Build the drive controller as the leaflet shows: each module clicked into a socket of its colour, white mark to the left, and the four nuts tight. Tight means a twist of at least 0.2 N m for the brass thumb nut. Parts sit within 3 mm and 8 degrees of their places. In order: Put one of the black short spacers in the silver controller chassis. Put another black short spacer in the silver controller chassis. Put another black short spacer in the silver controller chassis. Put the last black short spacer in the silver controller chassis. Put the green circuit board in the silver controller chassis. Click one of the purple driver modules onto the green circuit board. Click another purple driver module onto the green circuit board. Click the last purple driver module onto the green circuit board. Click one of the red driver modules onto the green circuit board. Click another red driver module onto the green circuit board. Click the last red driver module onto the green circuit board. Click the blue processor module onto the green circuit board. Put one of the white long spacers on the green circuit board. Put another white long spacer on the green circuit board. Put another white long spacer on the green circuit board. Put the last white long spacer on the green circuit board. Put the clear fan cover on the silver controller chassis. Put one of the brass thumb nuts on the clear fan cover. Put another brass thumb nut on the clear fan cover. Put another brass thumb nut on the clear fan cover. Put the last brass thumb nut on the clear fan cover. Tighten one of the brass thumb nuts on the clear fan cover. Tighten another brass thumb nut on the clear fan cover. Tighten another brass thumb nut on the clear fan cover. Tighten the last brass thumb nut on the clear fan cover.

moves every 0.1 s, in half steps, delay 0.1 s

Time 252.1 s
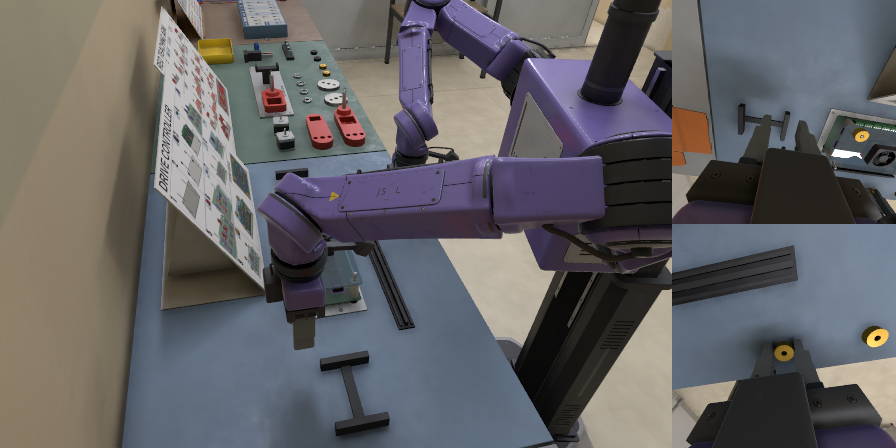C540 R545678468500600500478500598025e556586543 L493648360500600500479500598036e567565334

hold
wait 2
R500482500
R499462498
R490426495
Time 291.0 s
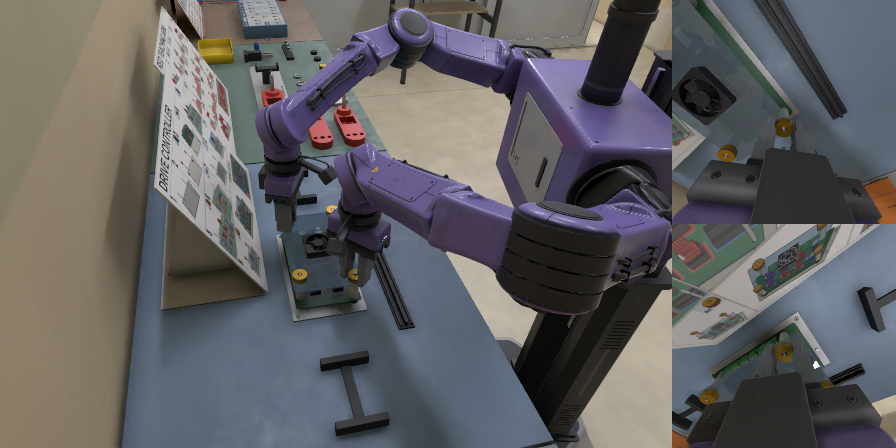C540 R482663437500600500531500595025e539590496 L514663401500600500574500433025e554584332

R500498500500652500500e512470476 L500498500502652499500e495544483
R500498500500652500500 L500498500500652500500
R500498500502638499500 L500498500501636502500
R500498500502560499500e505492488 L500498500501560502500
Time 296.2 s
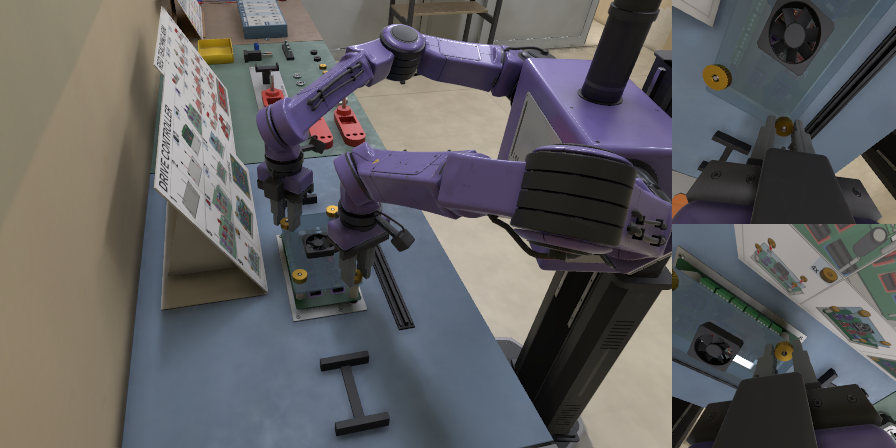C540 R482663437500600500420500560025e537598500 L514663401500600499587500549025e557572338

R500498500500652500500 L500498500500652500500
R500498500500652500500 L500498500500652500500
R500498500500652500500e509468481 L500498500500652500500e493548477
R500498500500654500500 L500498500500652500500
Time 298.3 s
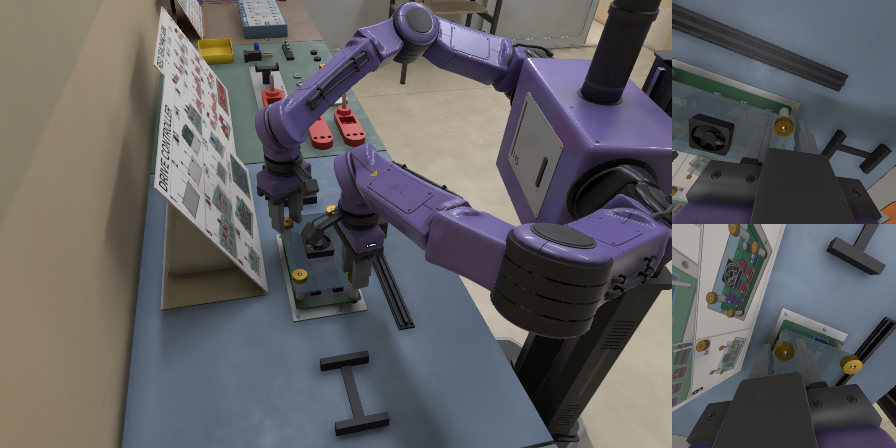C540 R482663437500600500571500571034e540587494 L514662401500600500537500407034e554588330

hold
L500500500
hold
R500500500500522500500 L500500500500522500500
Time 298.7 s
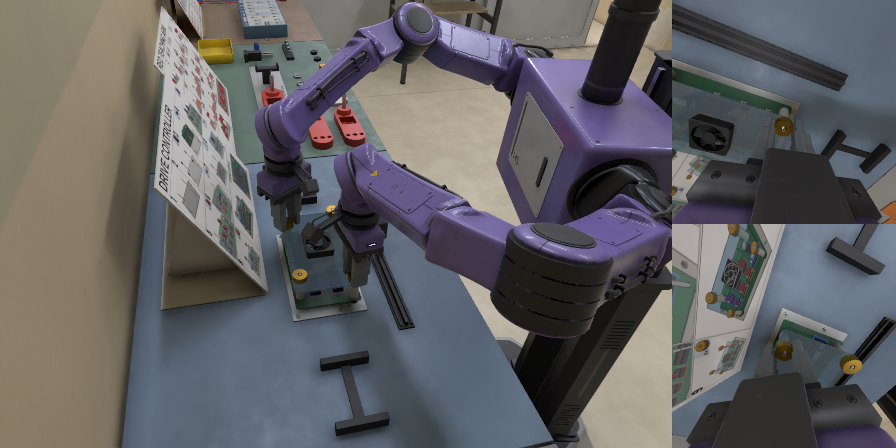C540 R482663437500600500571500571025e540587494 L514662401500600500536500407025e554588330

R500500500500560500500e505490494 L500500500500562500500
R500500500500598500500 L500500500500600500500
R500500500500624500500 L500500500500624500500e497536488
R500500500500612500500 L500500500500610500500
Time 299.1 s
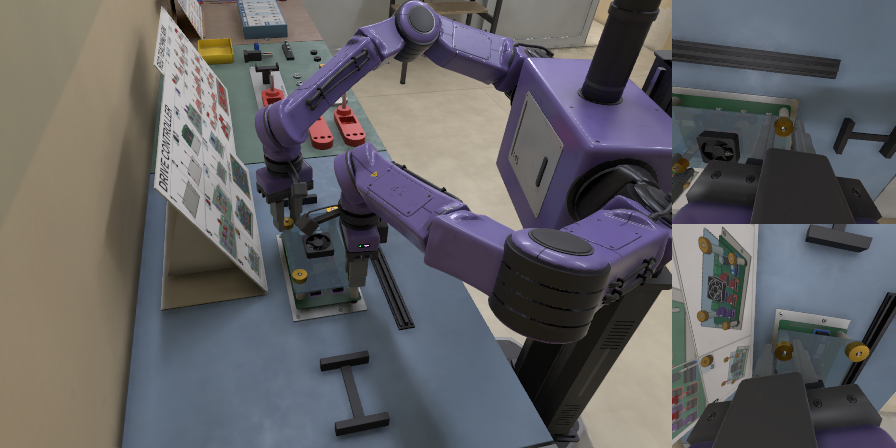C540 R482663437500600500589500545026e541586493 L514662401500600500505500400026e553589329

R500498500500574500500 L500500500500574500500
hold
hold
hold
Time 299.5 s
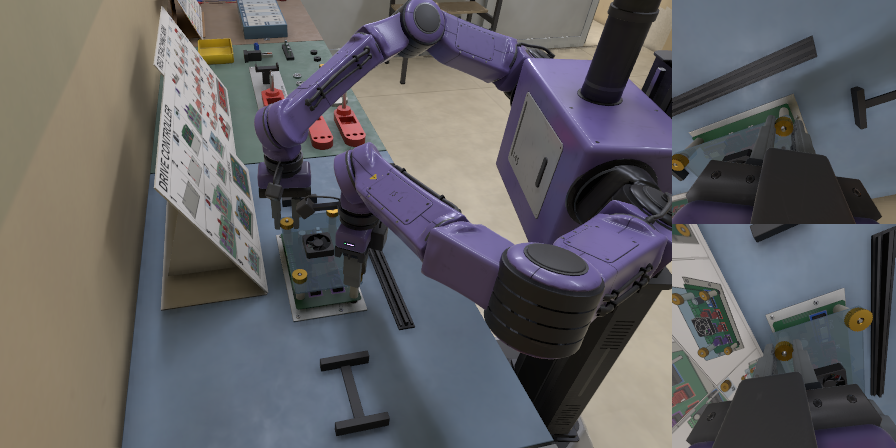C540 R482663437500600500600500507025e542583490 L514662401500600500466500406025e553593328

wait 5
R500496500
hold
hold
R500496500501502502511 L501500498500502500511
hold
hold
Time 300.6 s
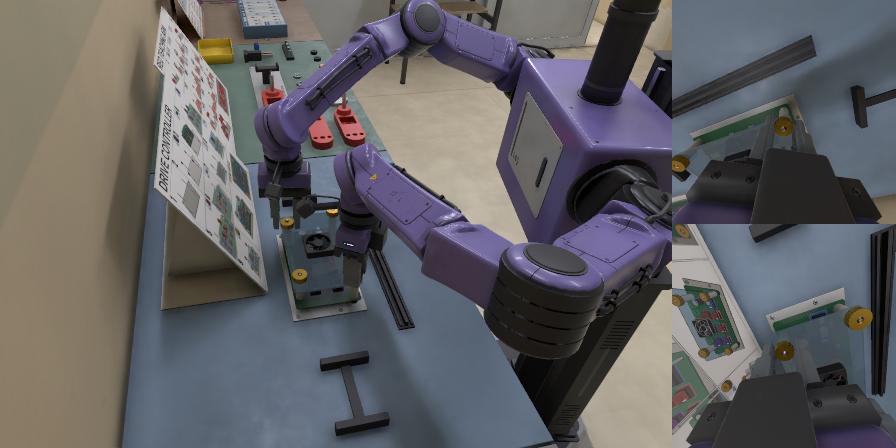C540 R482662437500600500600500506036e542583490 L514662401500600500465500406036e553593328

hold
R501494502499498498500
R502478501499496498500
R514460506500476500500e506480521 L498490501500498500500
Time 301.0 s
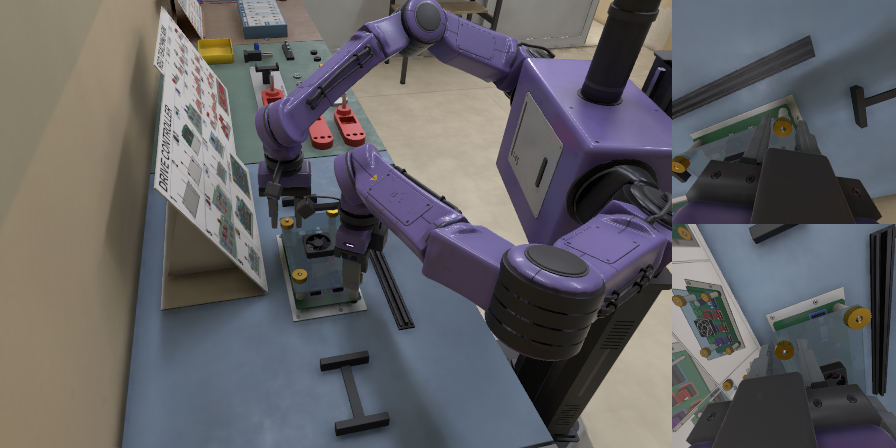C540 R482662437500600500600500506036e542582490 L514662401500600500464500407036e553594328

R533444513500442500500e511466545 L496476501500496500500
R554448521500408500500e514464567 L481458499500478500500
R567464528500382500500e513472580 L454446499500446500500
R574484530500372500500e511486584 L426450497500414500500
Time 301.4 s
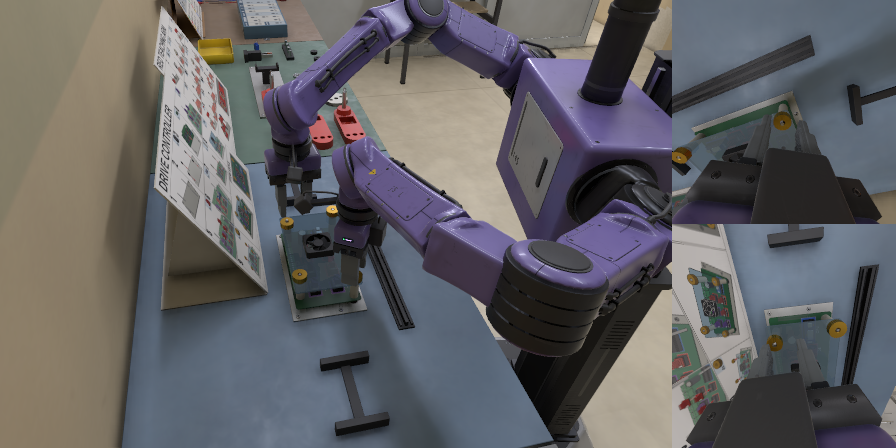C540 R487654439500600500593500536036e544578496 L513659401500600500469500405036e553592328

R576496530500366500500e507500586 L403466496500388500500
R571504529500372500500e505508580 L396488495500382500500
R566510526502382499500e504516570 L403506496500388500500
R554516521502406499500e501520554 L422516496501410502500
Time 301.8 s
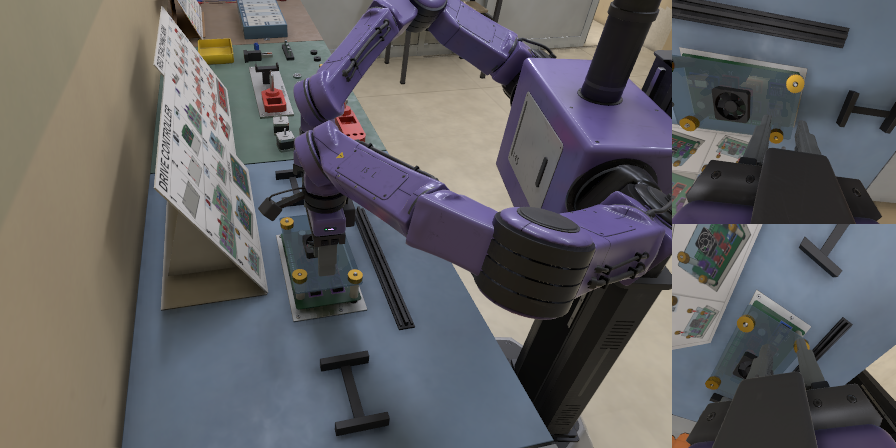C540 R498653444499600500548501588036e545576509 L499654400501600500526500403036e551587334

R538522514501436498500 L449524496501440502500
R521522506499464498500 L472522496499466502500
R509516503 L489516497
hold
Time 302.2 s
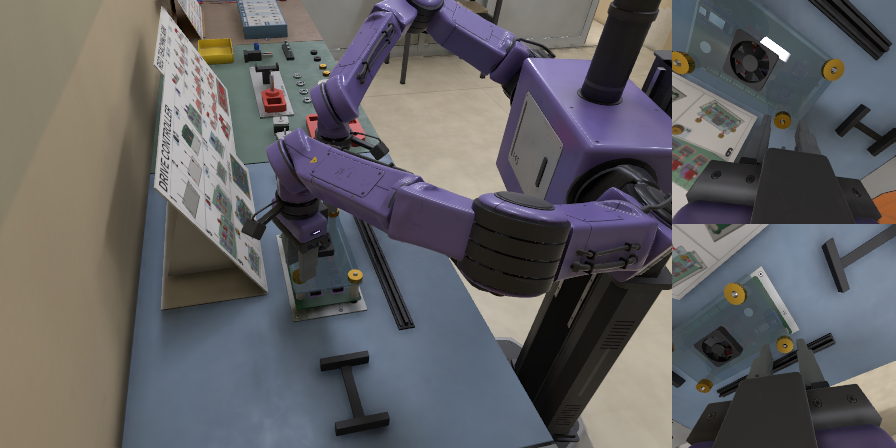C540 R504657446500600500514500599036e545579516 L490657400500600500557500418036e547586340

hold
hold
hold
hold
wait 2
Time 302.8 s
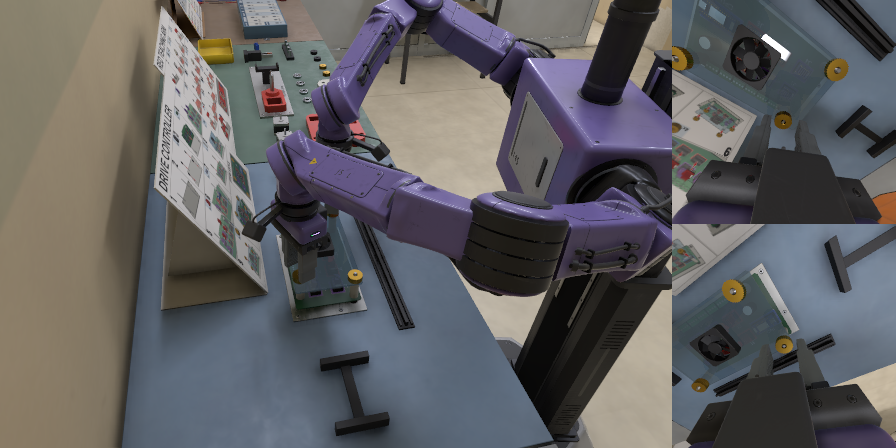C540 R505657446500600500513500599036e545580517 L490657400500600500558500418036e547586340

R500500500 L500500500
R500502500
hold
hold
R500500500
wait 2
R500510500 L501510502
R500522500 L501522502
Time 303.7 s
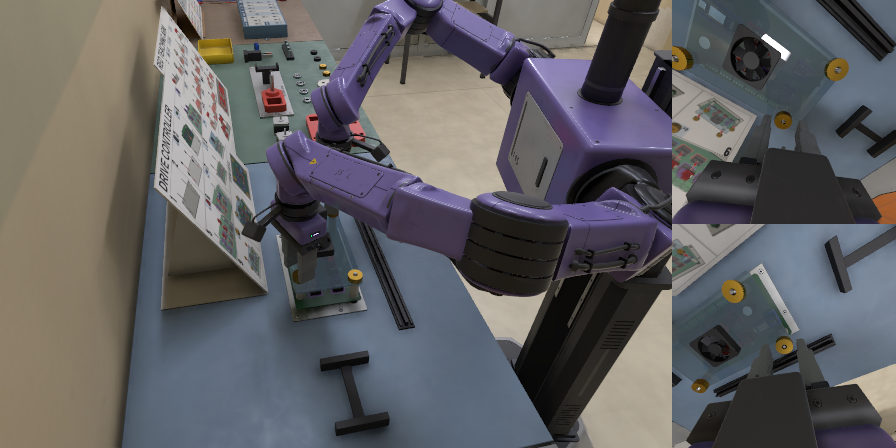C540 R504657446500600500513500599036e545580517 L490657400500600500558500418036e547586340

R500530500 L501530502
R500530500 L501530502
R500522500 L501520502502500499500
R502512499502506499464 L500510500502508499464
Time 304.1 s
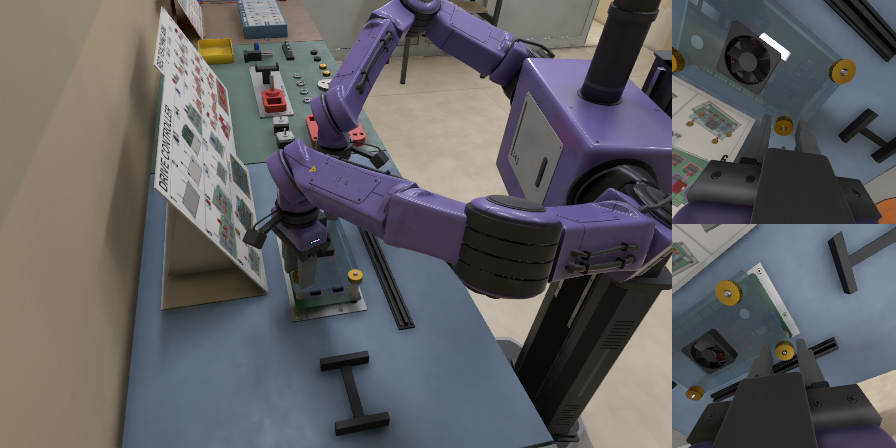C540 R504662446500600500513500599036e544581516 L490662400500600500558500418036e546587341

R502504499500540500500e502490491 L500504500500542500500
R500500500500582500500 L500500500500582500500e497530488
R500500500500616500500 L500500500500614500500
R502500499500630500500e516456470 L500500500500630500500
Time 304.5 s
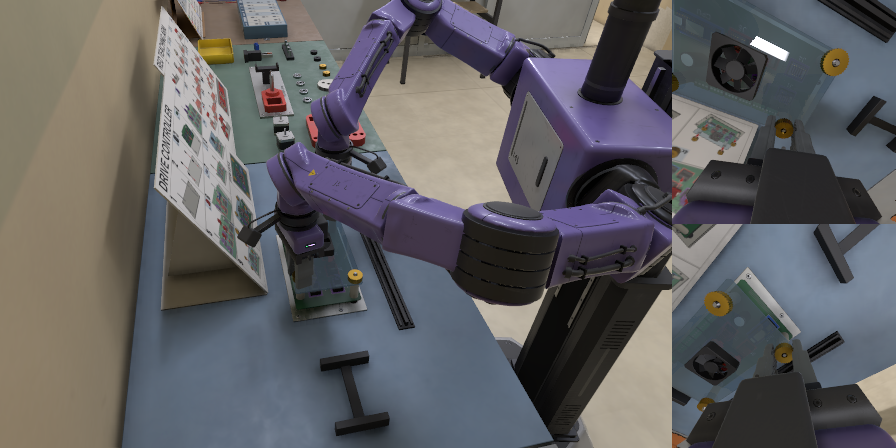C540 R504663446500600500536500593025e544581515 L490662400500600500536500407025e546589340

R502500499500636500500 L500500500500634500500
R502500499500636500500e518456463 L500500500500636500500
R501500498502636499500e526448448 L500500500500636500500
R501500498502622499500e537436427 L500500500500622500500
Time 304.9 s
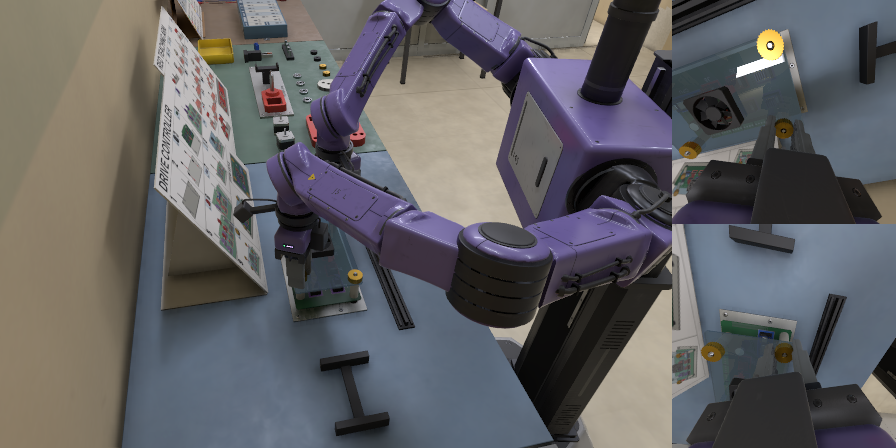C540 R504663446500600500589500545025e547573510 L490662400500600500465500406025e545595338

R501500498500550500500e533446436 L500500500500550500500
R499500498500464500510 L500500500502464499510
R499498498500394500509 L500500500500394500509e502476506
R499498502500360500500 L498500501500360500500
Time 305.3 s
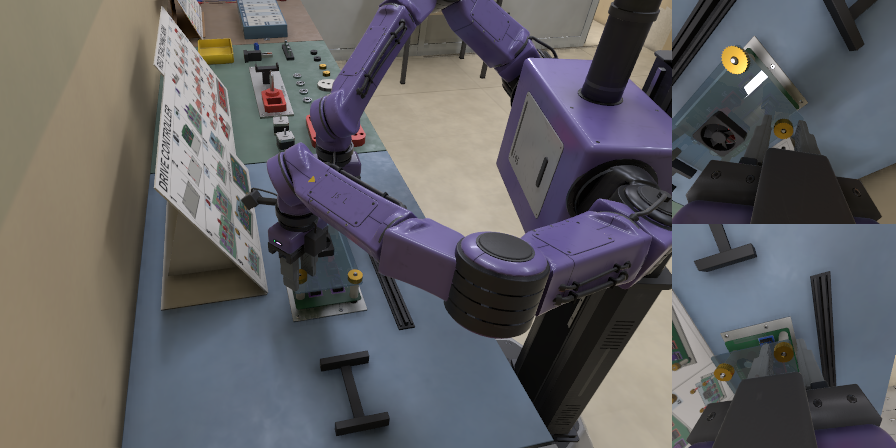C540 R505663446500600500597500523035e552565501 L490662400500600500444500417035e545598338

R499500504500350500500e475544549 L501500502500350500500
R501500502500348500500 L501498502500348500500
R500500500500348500500e475554549 L500498500500348500500e504462513
R500498500500348500500 L500498500500348500500
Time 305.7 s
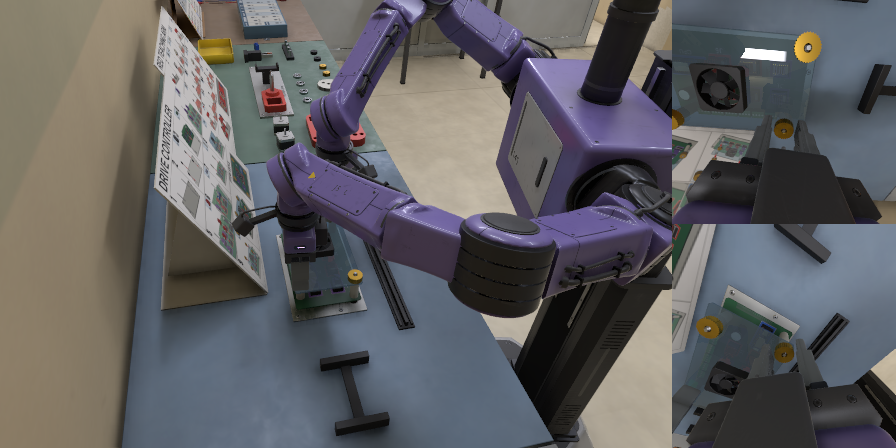C540 R505663446500600500550500586034e548571508 L490663400500600500521500402034e546592339

R498500501500348500500e477556542 L500500500500348500500
R498500501500348500500 L501500502500348500500
R500500500500348500500e483556532 L500500500500348500500e506460521
R500500500500348500500 L500500500500348500500
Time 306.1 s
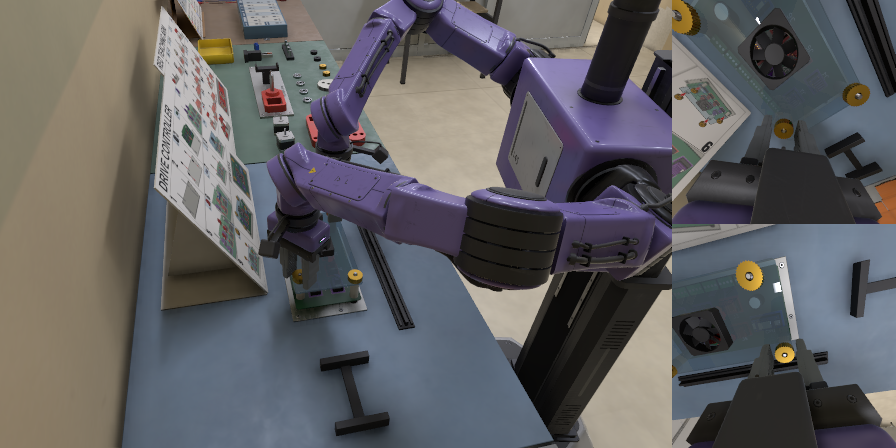C540 R504662446500600500470500595034e545579514 L490663400500600500586500449034e546586342

R500500500500348500500e488554529 L499500498500348500500
R500500500500348500500 L500498500500348500500
R500500500498350501500e488554522 L500498500499348498500e508456533
R500500500498350501500 L500498500499348498500
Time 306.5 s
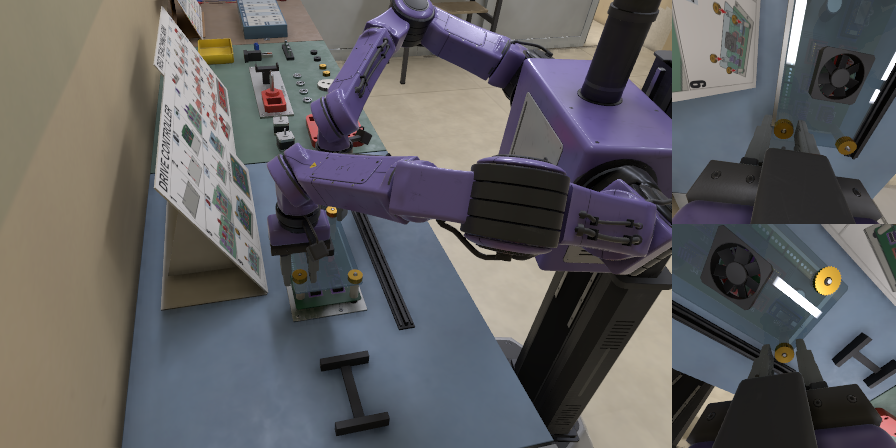C540 R504662446500600500409500542034e543588518 L490663400500600500596500529034e548579346

R500502500500348500500e491556517 L500500500500348500500
R500502500500348500500 L500500500500348500500
R501502502500348500500e493554511 L500500500500348500500e512458547
R501500502500348500500 L500498500500348500500
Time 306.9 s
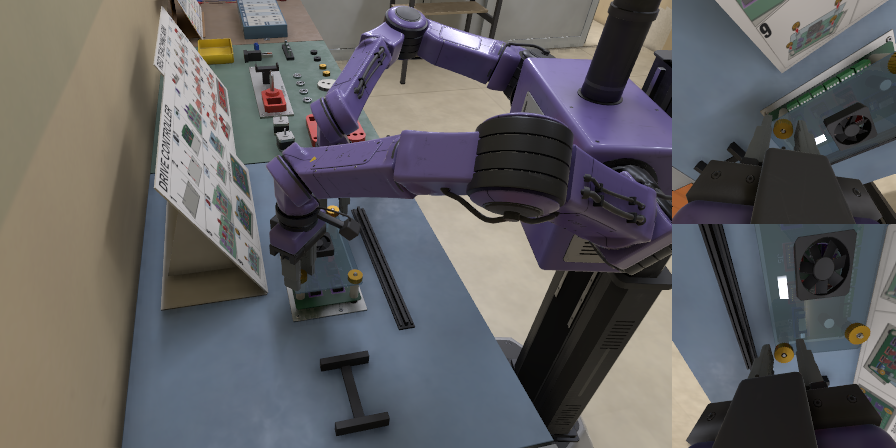C540 R504663446500600500408500462034e541596521 L490663400500600500543500590034e549571352

R501500502500348500500e497550509 L500498500500348500500
R500500500501348502500 L500498500500348500500
R500500500498348501500e497552505 L500500500500348500500e514466561
R500500500498348501500 L500500500500350500500
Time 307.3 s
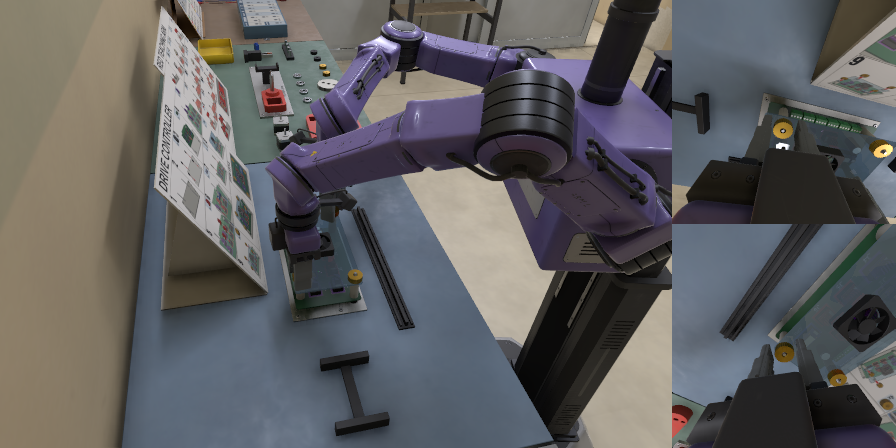C540 R504663446500600500466500406034e540603522 L490662400500600500462500593034e551565361

R500500500500348500500e498550499 L500500500500350500500
R500500500500356500500 L500500500500356500500
R502500499500394500500 L500498500500394500500
R500500500
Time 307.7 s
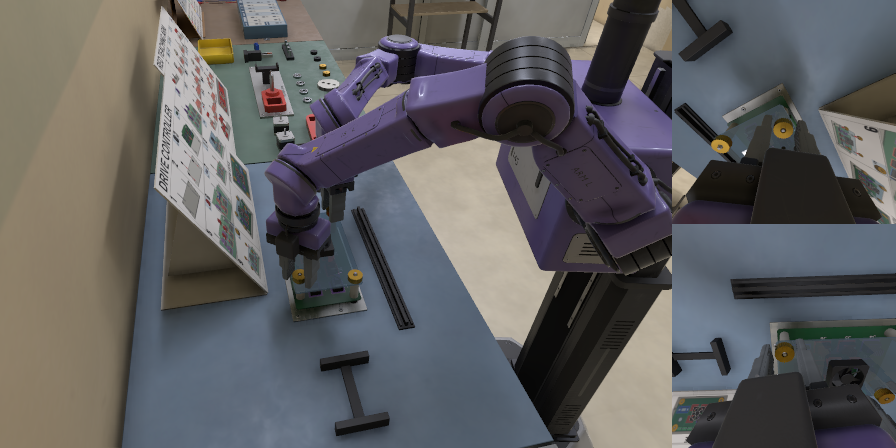C540 R504663446501600500545500410034e540611522 L490663400500600500407500536034e553561371

hold
L500500500500494500500
hold
hold
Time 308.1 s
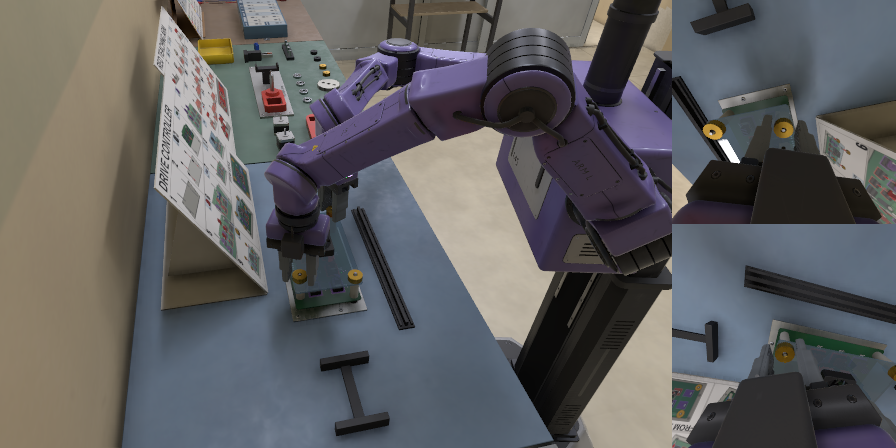C540 R504662446501600500559500419034e540613522 L490662400500600500402500520034e554560375

hold
R502500499500546500466e500492500 L502500499500546500466
R502500499500592500500 L502500499500592500500
R500500500500632500500e501464502 L500500500500632500500e484518434
R500500500500646500500 L500500500500648500500
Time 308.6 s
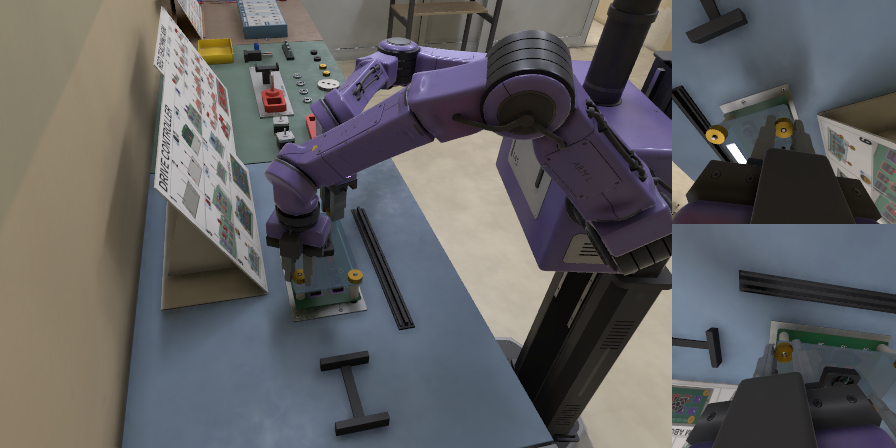C540 R504663446501600500544500410025e540612522 L490662400500600500407500536025e554560373

R500500500500650500500e502456499 L500500500500652500500
R500500500500652500500 L498500501502652499500
R500500500502652499500e502456493 L498500501502652499500
R500500500502652499500 L498500501502652499500
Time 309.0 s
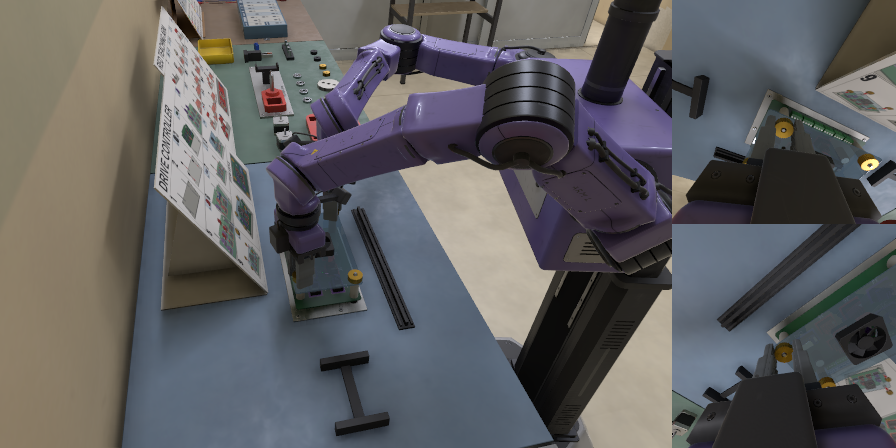C540 R504663446500600499466499406025e540604522 L490662400500600499462501593025e551564362

R500500500500652500500e503454491 L498500501502652499500e486546439
R500498500500652500500 L498500501502652499500
R500498500500652500500e507452488 L499500502502652499500
R500498500500652500500 L499500502502652501500
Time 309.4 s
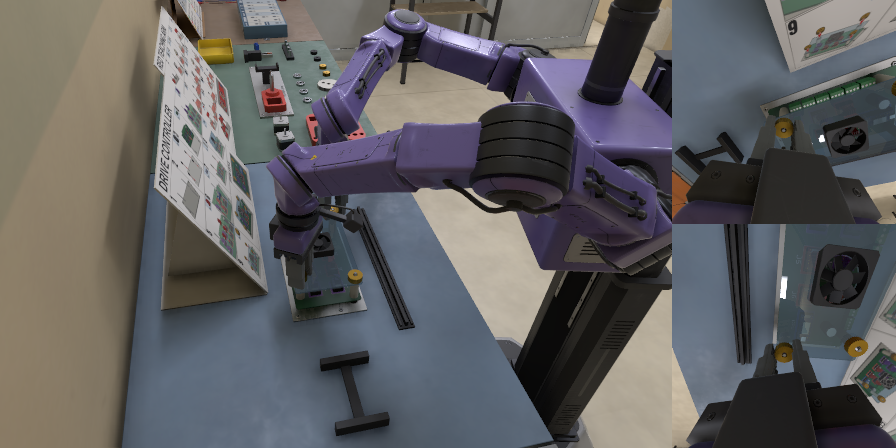C540 R504663446500600500408500461025e541597521 L490663400500600499543500590025e549571353

R500498500500652500500e508452483 L499500502502650501500e491550457
R500498500500652500500 L499500502502650501500
R500498500500652500500e510450478 L499498502502652499500
R500498500500652500500 L499498502500652500500
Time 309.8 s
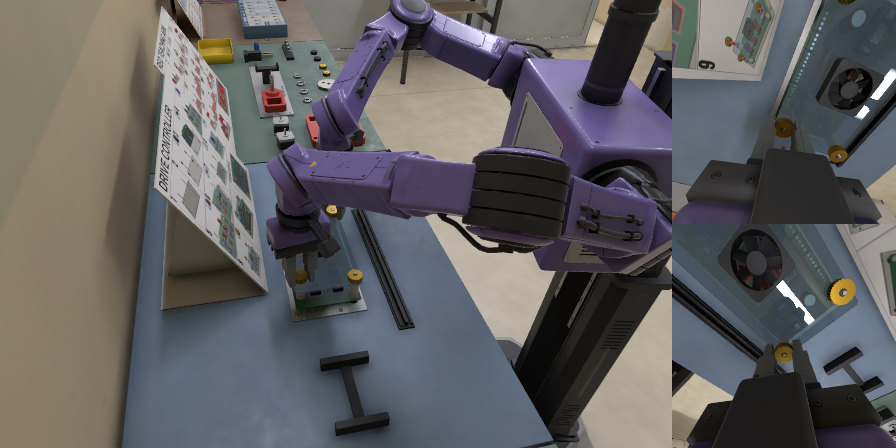C540 R504663446500600500409500542025e542589519 L490663400500600500595500530025e548578346

R500498500500652500500e513448473 L501498502500652500500e491548471
R500498500500652500500 L501498502502652499500
R500498500500652500500e517450468 L501498502502652499500
R500498500500652500500 L501498502502652499500
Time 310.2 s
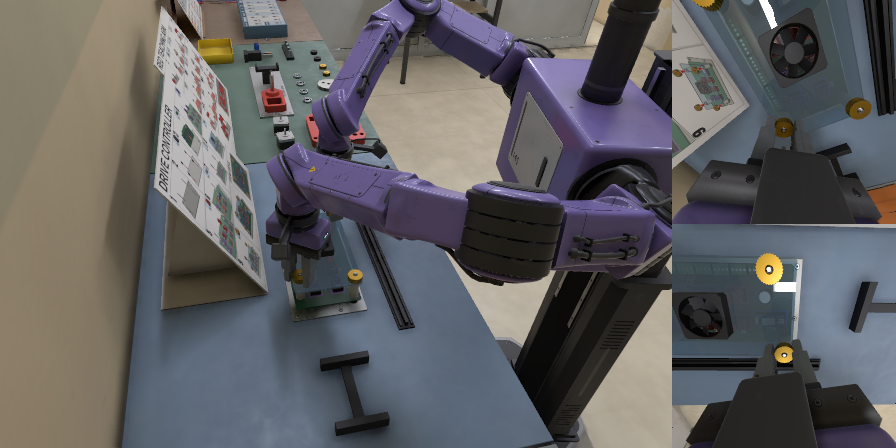C540 R504663446500600500469500595025e544580515 L490663400500600499587500450025e546585342

R500498500500652500500e522450460 L501498502500652500500
R500498500500652500500 L501498502500652500500
R500498500500652500500e524452455 L502498501500652500500e495542485
R500498500500652500500 L502498499502652499500
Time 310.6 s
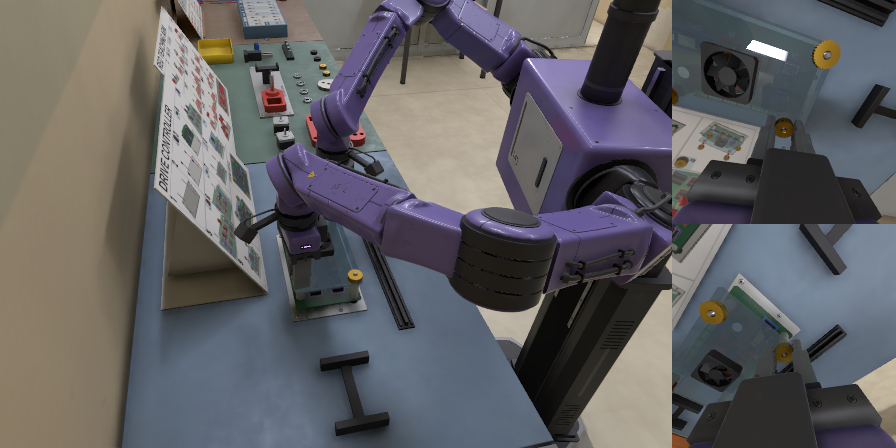C540 R504663446500600500549500587025e548572509 L490663400500600500521500402025e545592339

R500498500500652500500e528456448 L502498499502652499500
R500498500500638500500e533454436 L502498499500638500500
R500498500501560502500 L502498499500560500500
R500498500501470502510 L502498499500470500510e501492502
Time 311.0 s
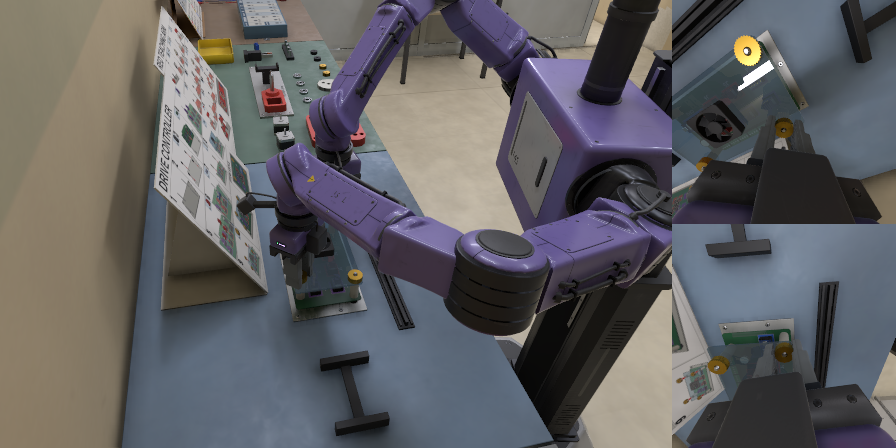C540 R504663446501600500597500523025e552565500 L490663400500600500443500418025e545598337

R500498500501396502509 L502498499500396500509
R500498500500362500500e473538550 L502498499500360500500e504468507
R500500500500350500500 L500500500500350500500
R500500500500348500500e472548552 L500500500500348500500
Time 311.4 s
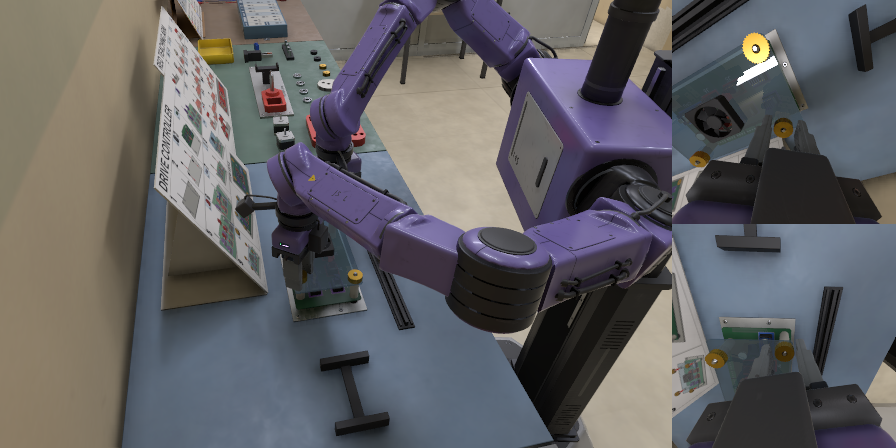C540 R505662446500600500586500550034e552566502 L490662400500600500469500405034e545595338

R498500501500348500500 L500500500500348500500
R501500502501348502500e474552547 L500500500500348500500e505462515
R501500502501348502500 L500500500500348500500
R501500502500348500500e478556540 L500500500500348500500
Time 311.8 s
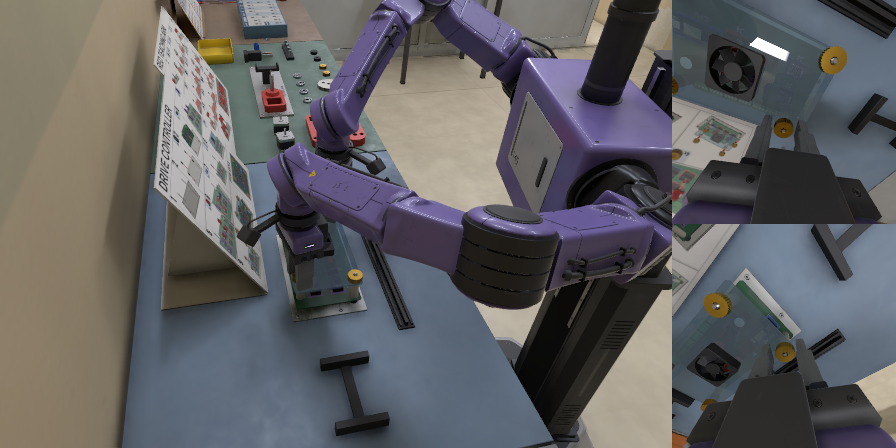C540 R504663446500600500521500598034e547573510 L490662400500600500550500413034e546589340

R498500501500350500500 L500500500500348500500
R500500500500350500500e483558532 L500498500500348500500e507458523
R500500500500348500500 L500498500502348499500
R500500500500348500500e485558525 L500498500502348499500
